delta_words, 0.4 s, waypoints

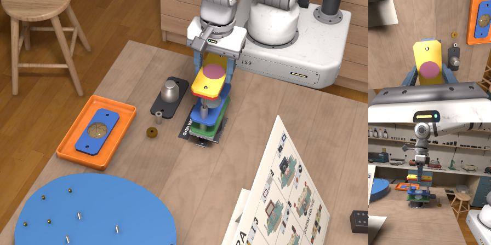R 76 827 838, 0 100 -1, -93 0 36, 58. Camera 1011, 1 76 64, 100 -2 0

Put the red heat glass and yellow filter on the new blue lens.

R left 1 down 45 tipaway 0 close 10
